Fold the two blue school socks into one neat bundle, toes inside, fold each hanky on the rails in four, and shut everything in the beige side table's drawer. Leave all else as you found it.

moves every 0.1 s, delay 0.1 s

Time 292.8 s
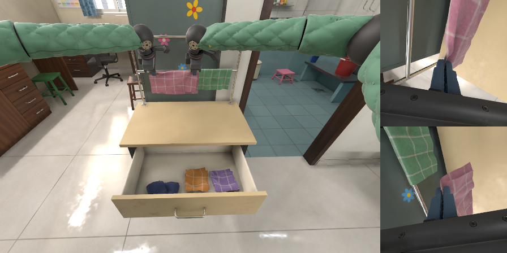C540 R509578447499585553501553415002e615519346 L456578446499585552502552415002e361521335 E500539

R520520498497500500500 L521519498497500500500
R521520498497500500500 L520519498
R520520498 L520520498498500500500
R520520498498500500500 L519520498498500500500e521509516
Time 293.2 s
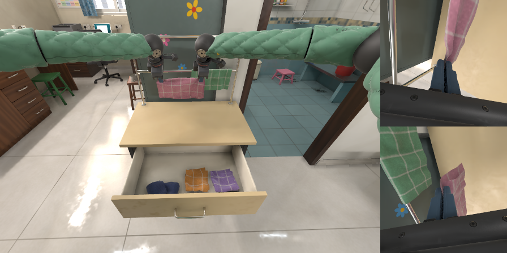C540 R517587446499587550501550413002e621524345 L465587445499587549502549413002e366525339 E500539

R520521498497500500500 L519521498497500500500e521511516
R518521499497500500500 L519521498e520515516
R517522499498500500500 L517522499498500500500e520516516
R516523499498500500500 L516522499498500500500e520515515
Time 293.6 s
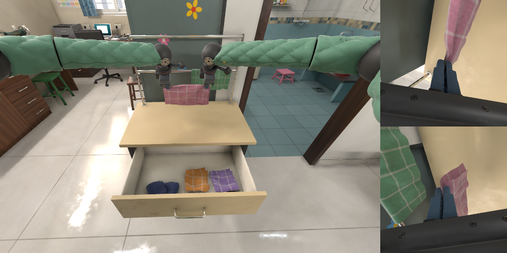C540 R525597446499589546501546411002e625529343 L472597445499589546502546411002e372528344 E500539

R514520499498500500500 L514521499497500500500e519515514
R512517499498500500500 L512518499e517514512
R509512499 L509512499499500500500
R506509499 L506508498
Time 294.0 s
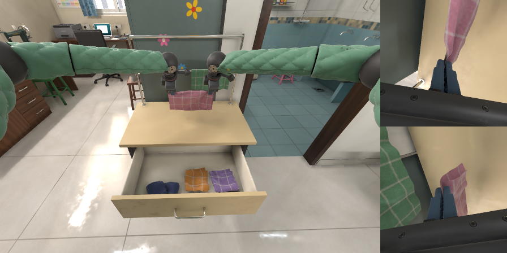C540 R530605446499590544501544410002e628533342 L477605445499590544502544410002e377531347 E500539

R502503499 L503503499
R500500499
hold
hold
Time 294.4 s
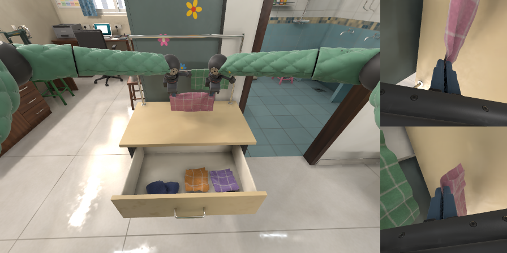C540 R531606446499590544501544410002e628534342 L478606445499590544502544410002e378531348 E500539

hold
hold
R499498499 L498499499
R498498499
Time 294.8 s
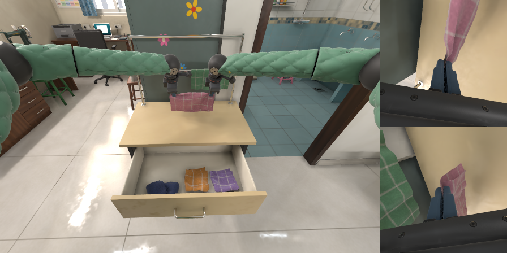C540 R530606446499590544501544410002e628534342 L478606445498590544502544410002e377532348 E500539

hold
L500498498
hold
hold
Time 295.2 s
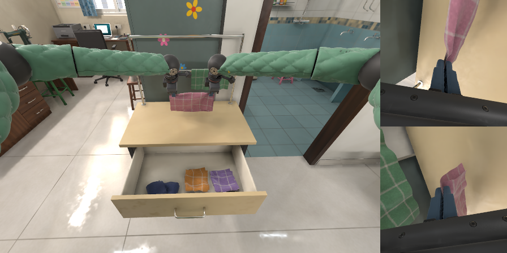C540 R530606446499590544501544410002e628534342 L478606445499590544502544410002e377532348 E500539

hold
R500499499
hold
R500500498 L500500498
R500503497 L500503497
R501507495500500499500 L499507495
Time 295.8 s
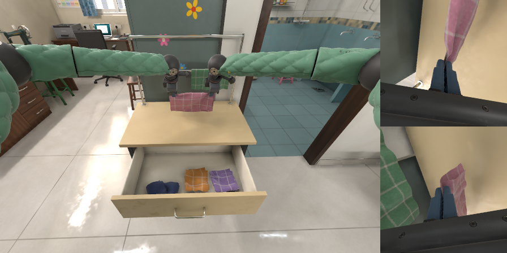C540 R530607446499590544501544410002e628534342 L478607445499590544502544410002e377532348 E500539

R501509494 L499509494
R501511492 L499511493501500500500
R501513491501500500500e497507503 L499513491
R500514489e497507503 L499514489502500500500
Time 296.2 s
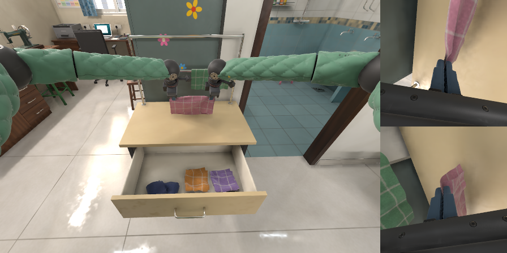C540 R531612443499590544502544410002e629535342 L478612442499590544502544410002e376534347 E500539

R500513488502500500500e498510503 L499514488
R500514487 L500514487502500500500
R501513486502500500500 L501512487
R501512486502500500500 L500512486502500500500
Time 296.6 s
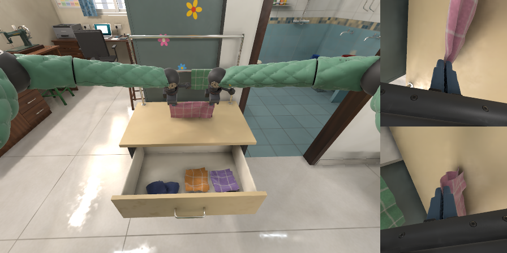C540 R531618438499588547502547412002e632538341 L477618438499588547502547412002e374537347 E500539

R501511485 L500512485e500507501
R500510485502500500500 L500511485502500500500
R500511485 L500510485502500500500
R500512484502500500500 L500511484
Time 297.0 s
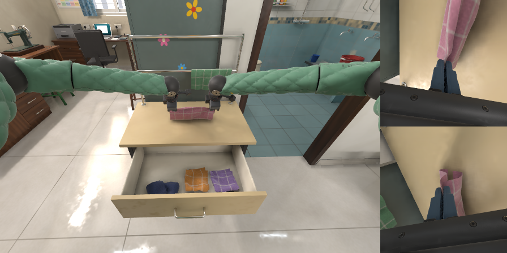C540 R531624433499587549502549413002e634540340 L478624432499587549502549413002e372539346 E500539

R501511485502500500500 L500511485502500500500
R501511485 L500511485502500500500
R500511485502500500500 L500511484502500501500
R500510484502500500500 L501510484502500501500
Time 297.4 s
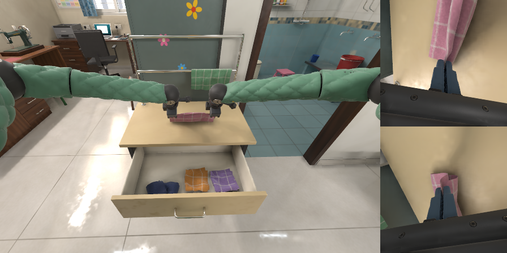C540 R531629427499586551502551414002e637543338 L478629426499586552502552414002e370541345 E500539

R500510484502500500500 L501511484502500500500
R500509484502500500500e501508500 L500510484502500500500
R500510484503500500500e500507500 L499510484502500500500e499509501
R501509483 L500509483502500500500e500508501
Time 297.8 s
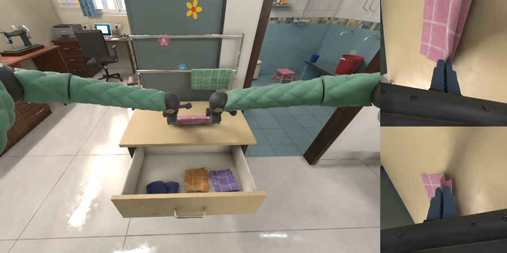C540 R531633421499584554502554416002e639545337 L478633419498584554502554416002e368544345 E500539

R501508483502500500500 L500507483502500500500e500508501
R500506483502500500500 L500507483502500500500e501508501
R500505483502500500500 L500505484502500500500
R500504484502500500500 L500504484502500500500
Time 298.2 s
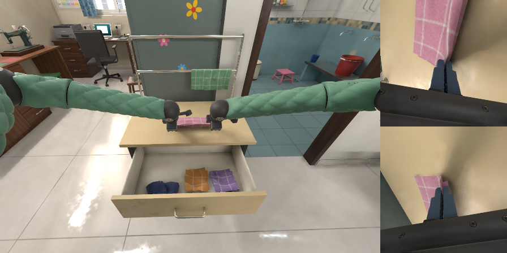C540 R531637414499582557502557418002e641547336 L478637413499582557502557418002e367546344 E500539

R500502485 L500503486502500500500
R501502489501500499500 L500502489
R501501492 L500501492501500501500
R500500495 L500500495
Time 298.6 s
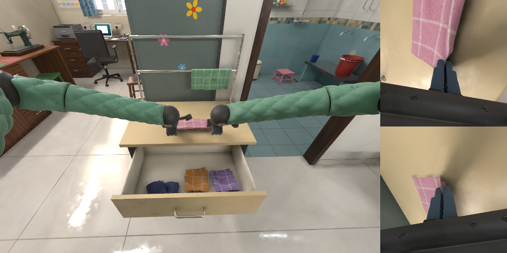C540 R532638409499581558502558419002e643549335 L478638409498581559502559419002e366547344 E500539

hold
hold
R500497499501500501508 L500497498500500500510
R500496498502500501514 L500496498500500500514
R500495497 L500495497
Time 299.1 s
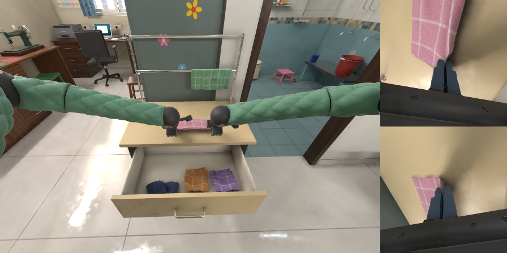C540 R532638409499581559502559419013e643549334 L478638408498581559501559419016e366547344 E500539

R499495497 L500495497
R499495495 L499495495
R499496493 L499496494
R500496491499500500500 L500496491
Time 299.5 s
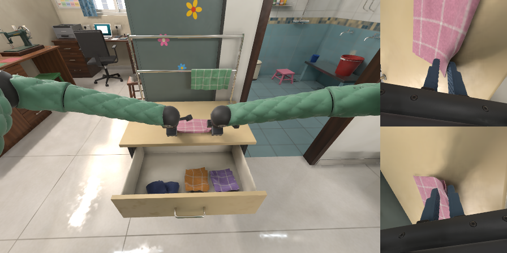C540 R532636407499580559502559420016e644549334 L478636406498581559501559419016e365546343 E500539

R500495489 L500496489499500500503
R500493486497500500500e500495500 L500493486497500500500
R500491486495500500503 L500491486495500499500
R501491490496499499500 L499491490
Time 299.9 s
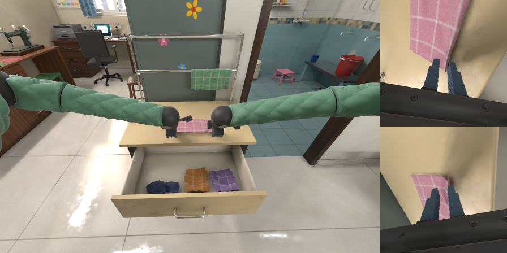C540 R531635403498582557502557418016e645547333 L478635402498582556501557418019e364545342 E500539

R501492495496497498504 L497493493
R501491499495494497500 L495492495
R502489499493492496500 L492490495e495494496
R502487499492490494500 L490487495
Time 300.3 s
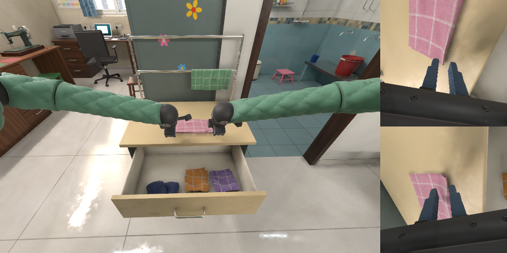C540 R532632401498586551508551414020e645543332 L477632400499584555502555416019e361543340 E500539

R502486499492488494504 L488484495
R502487499491488494500 L487483495
R502489500490488494500 L487481497
R500491501491486494500e490489506 L485479499
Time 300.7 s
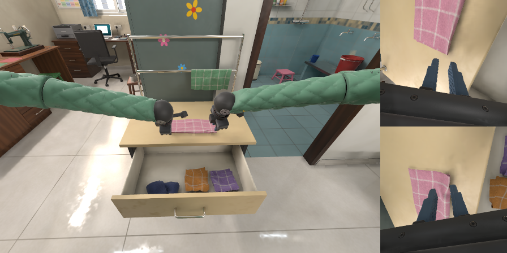C540 R533627401498592539526538412024e644536332 L472626398499584555502555416019e356540336 E500539

R500493503493485495503e490492506 L484478501500500500503
R499493505494484495500 L482477502
R499493507494485496500 L482476503
R499494509494485496500 L480474505501500501500e488488487
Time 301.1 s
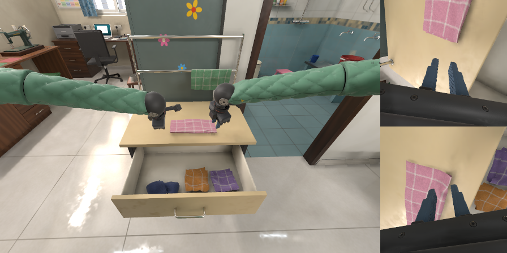C540 R533624403498596529548527416027e642532333 L465617399499584555502555416022e349535330 E500539

R500495511494485496500 L480474507
R499495511495484496500 L480472508501500500500
R499496511494484496504 L481471509
R499496510494485497500 L482471509501500500503
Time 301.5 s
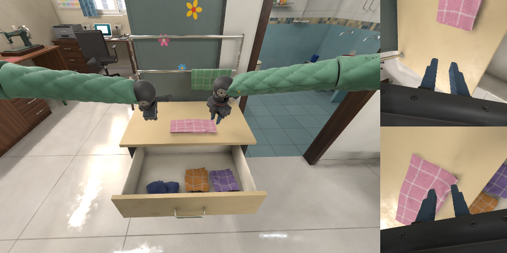C540 R533623408498598520567517428027e638532336 L456606402499583556501556417022e343530323 E500539

R499497510495485497505e485502511 L485470510
R500498509495484496500 L487469511
R499498507495484497500 L490469512
R500499506496484498500 L492469513e504489500
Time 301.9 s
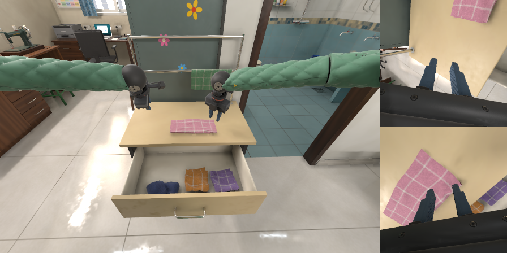C540 R532622413499599511582507444032e634532339 L450595407499583556502556417025e340527318 E500539

R499500506498484499503 L493467516501500500500e505488501
R499501505498484499500 L494466518e505490502
R498502505498484499500 L494466520501500500500e507491504
R498503505498484499500 L495465523
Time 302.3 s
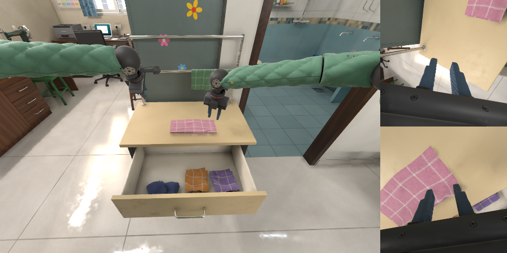C540 R532623415499600507593504464035e632533341 L447582414499582557502557418025e341521317 E500539

R498505504498484499503 L495464525502500501503
R499506504498484499500 L496464526
R499506503498485499500 L497464526
R499505502498487499500 L498467525e515490512
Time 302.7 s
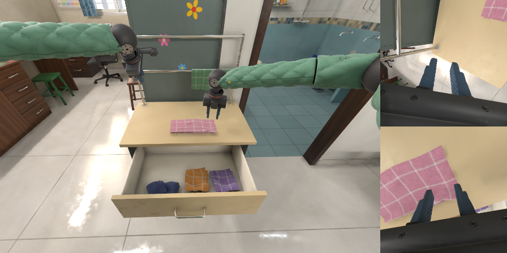C540 R531625417499600503599501487038e630536343 L445567425499582558501558418028e344517319 E500539

R498505501498489499500 L499472521501500500500e515491512
R498504501499491500500 L500477517e513494511
R500502500500494500500 L501485510
R501500500500497500500 L501490505
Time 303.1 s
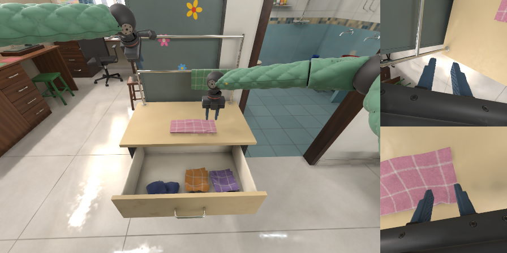C540 R530628418500600501600500502038e628538344 L444558434499581558501558419028e348513320 E500539

hold
hold
hold
hold
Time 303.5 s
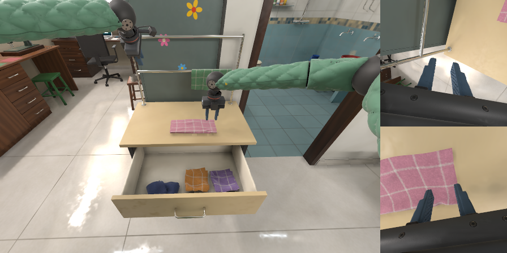C540 R530629418500600501600500504038e628538344 L444556435499581559501559419028e348513321 E500539

hold
R502498499 L502499498
L503499498
hold
R501499499
hold
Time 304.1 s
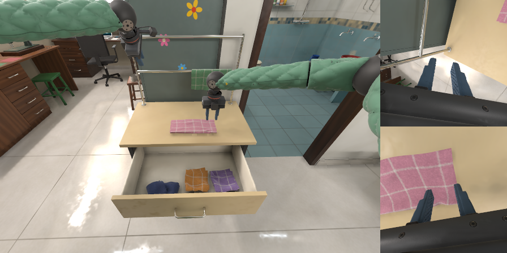C540 R530629418500600501600500503038e628538344 L445556435499581559501559419028e348513321 E500539

hold
R500503498
R499507497500501499500
R498511497500502499500
R498512498
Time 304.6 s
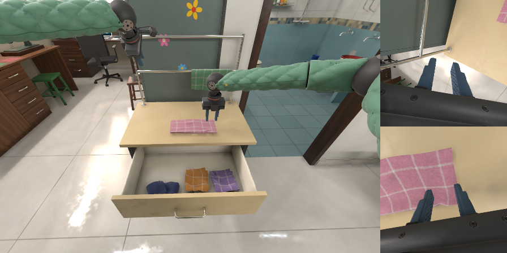C540 R530631418501600500600499503038e627539345 L445556435499581559501559419028e348513321 E500539

R499514499500501500500e491509506
R500514499
R500512499
R501510498
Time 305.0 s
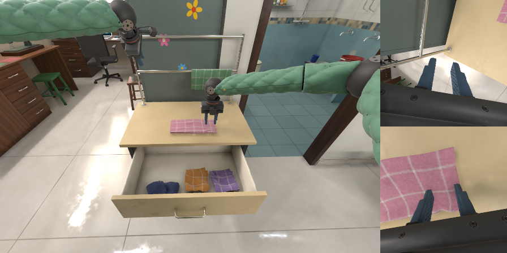C540 R529637418501600500600499501038e626541346 L445556435499581559501559419028e348513321 E500539

hold
R501501499
hold
hold
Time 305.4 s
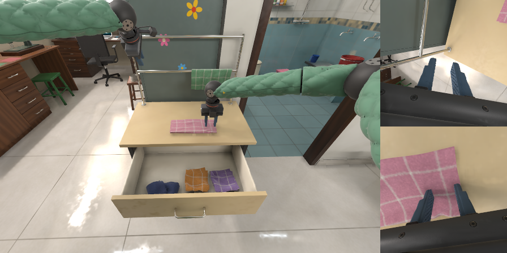C540 R529639418501600500600499501038e626542346 L445556435499581559501559419028e348513321 E500539

hold
R500499499 L501498499
R500501499
R501502499
R501502499
R501501499
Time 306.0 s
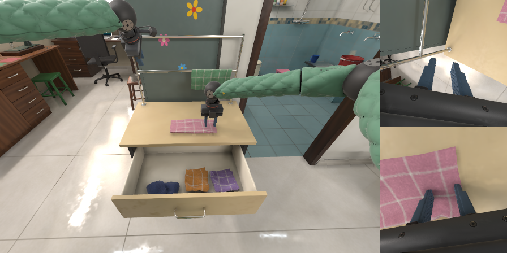C540 R529640418501600500600499501038e625543346 L445556435499581559501559419028e348513321 E500539

R501501499
R501502499
R501502499
hold
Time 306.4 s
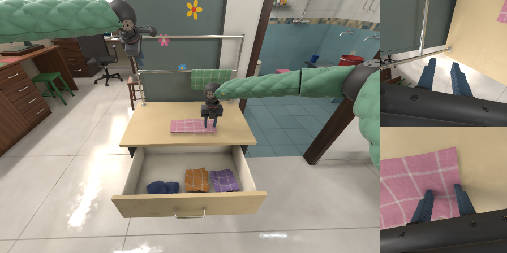C540 R529641418501600500600499501038e625543346 L445556435499581559501559419028e348513321 E500539

hold
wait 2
R501503499500500500495
R500502499
R499502499500500500490
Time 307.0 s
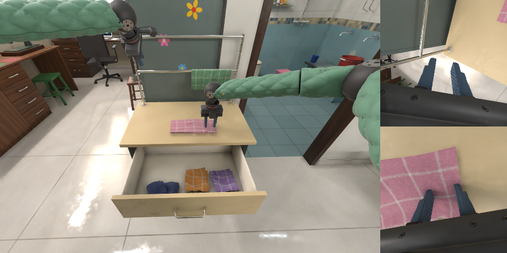C540 R529641418501600500600499501033e625543346 L445556435499581559501559419028e348513321 E500539

R499502499
R499502498500500500497
R499502498
R499502498500500500496
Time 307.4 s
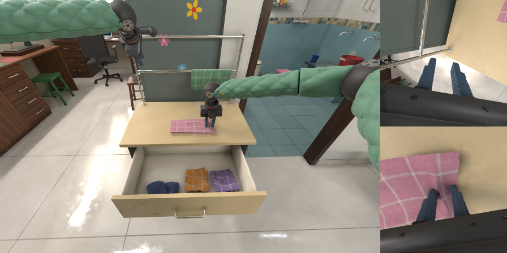C540 R528641418501600500600499501025e624543347 L445556435499581559501559419028e348513321 E500539

R498502499
R498502499500500500496
hold
R499502498500500501496
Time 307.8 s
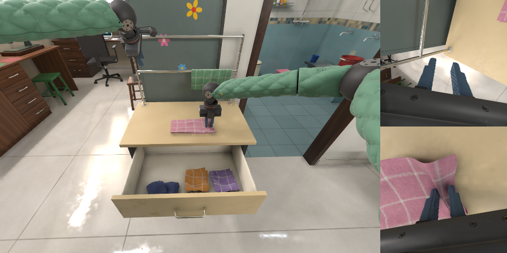C540 R527641418502600500600498501018e624543347 L445556435499581559501559419028e348513321 E500539

R499502498
R499502499500500500496
R499502499
R498502499500500500497
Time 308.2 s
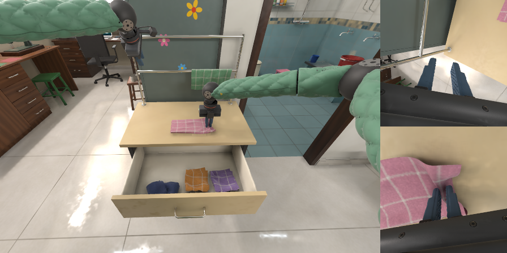C540 R527641418501600500600499501010e623543347 L445556435499581559501559419028e348513321 E500539

hold
R499502498500500500497
R499502498
R498502499
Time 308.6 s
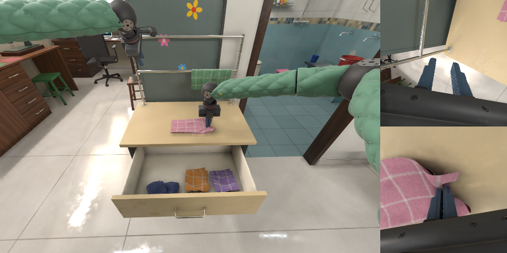C540 R526641418502600500600498501002e623543348 L445556435499581559501559419028e348513321 E500539

R498502499
hold
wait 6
R500502498500500501500
R499500498
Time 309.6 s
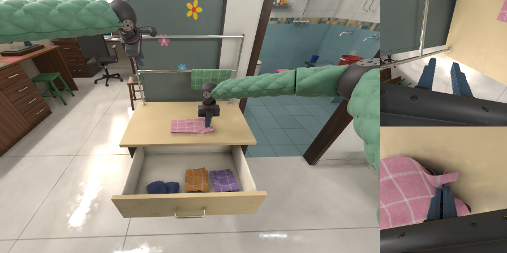C540 R525641418502600500600498501002e622543348 L445556435499581559501559419028e348513321 E500539

R499497499
R498492499500500501500
R497488499
R495485498
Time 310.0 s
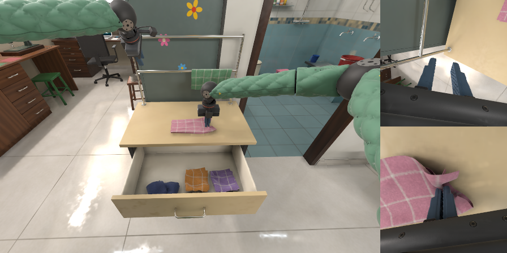C540 R524639418500600500600500501002e623543347 L445556435499581558501559419028e348513321 E500539

R494484498
R493483499500500499500
R492484499500500498500
R491485499500500497500
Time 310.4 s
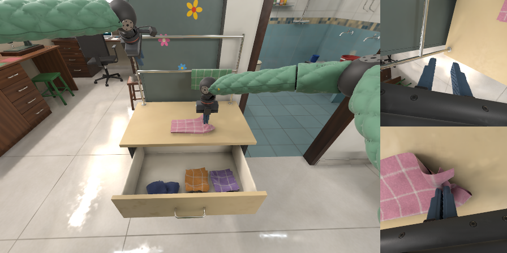C540 R521633418501600500600499501002e620539348 L445556435499581559501559419028e348513321 E500539

R490485499500501497500
R489485500500501497500
R489486500500500497500
R489487499500500496500
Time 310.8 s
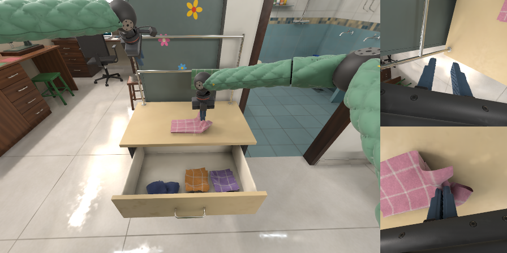C540 R517628418506600500600494500002e615536350 L445556435499581559501559419028e348513321 E500539

R488488499500500496500
R488488499500499495500e474493509
R489489499500499494500
R487489498501500493500
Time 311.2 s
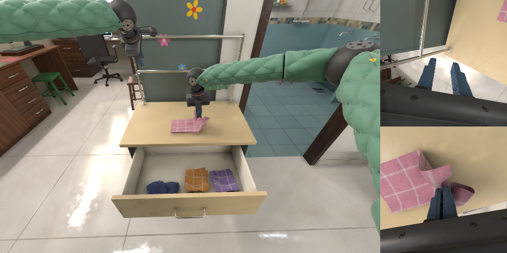C540 R512623418512599500599488501002e607531353 L445556435499581559501559419028e348513321 E500539

R488491499501500494500
R489491499500500494500
R490492499500500495500
R492494499500500496500
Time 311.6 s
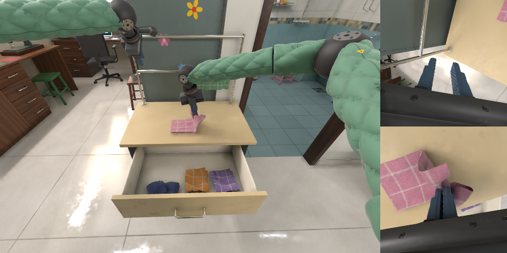C540 R507620418521598500598479501002e599528355 L445556435499581559501559419028e349513321 E500539

R495496499
R498497499
hold
hold
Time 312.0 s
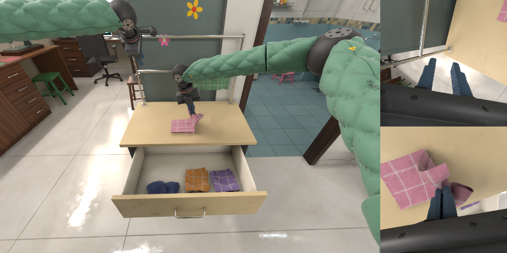C540 R505619418524597500597476501002e596527355 L445556435499581559501559419028e349513321 E500539

hold
hold
R499499499500500498500
R498500499500499497500
R495501499501499495500
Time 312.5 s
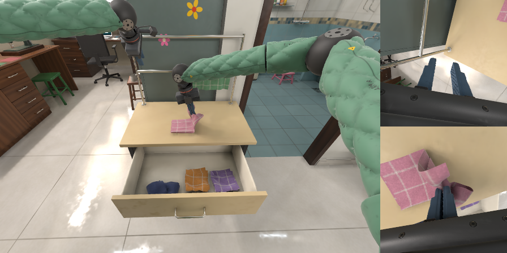C540 R504619418525597500597475501002e594527356 L445556435499581559501559419028e349513321 E500539

R493502499501500494500
R491503499500500492500
R491504499500500491500
R490504498501499490500
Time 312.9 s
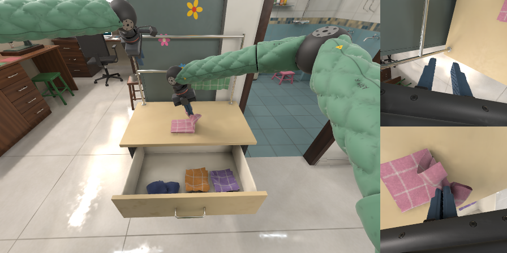C540 R501620418535594501594465502002e585527358 L445556435499581559501559419028e349513321 E500539

R491504499501499490500
R491505499500499490500
R491505499500500491500
R491505499501500491500
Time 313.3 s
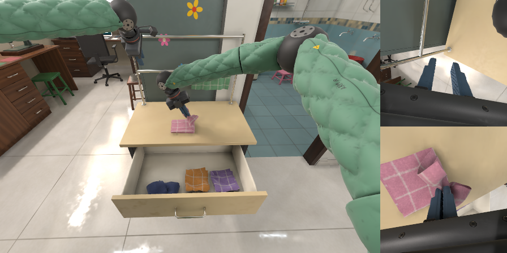C540 R497623418548588501588452503002e573527360 L445556435499581559501559419028e349513321 E500539

R492506499501500491500
R492506499501500492500
R492506499501500493500
R492507498500499493500
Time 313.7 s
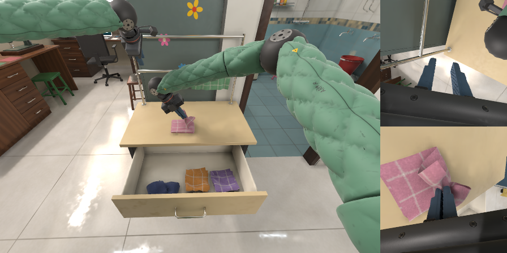C540 R493626418558582502581442502002e562529361 L445556435499581559501559419028e349513321 E500539

R492508498500500493500
R492508499501500492500
R492509499501500492500
R492508499500500493500
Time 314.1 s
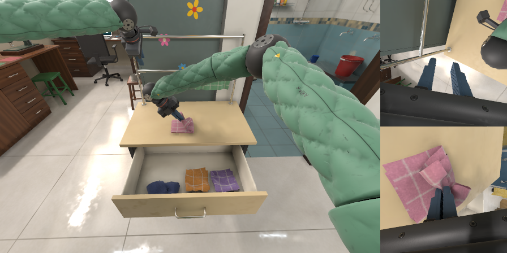C540 R489630418566575502575433502002e552533361 L446556435499581559501559419028e349513321 E500539

R494508499500500494500
R494508499501499494500
R495507499501499494500
R497504498500500496500
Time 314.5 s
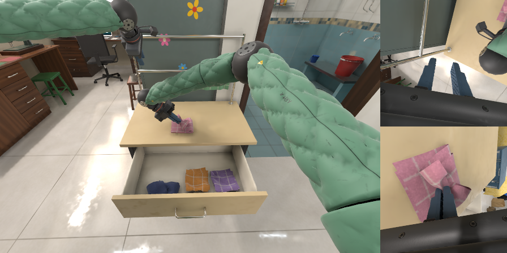C540 R486634418573568503568427502002e544537361 L446556435499581559501559419028e350513321 E500539

R499502499500500497500
R500500499
hold
hold
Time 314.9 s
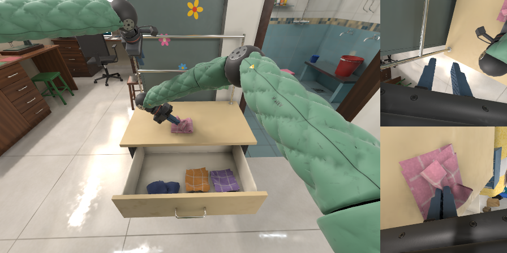C540 R485635418576565503565424502002e542538361 L446556435499581559501559419028e350513321 E500539

hold
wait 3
R500498499500501500512
R498498499500501500517
R497498499
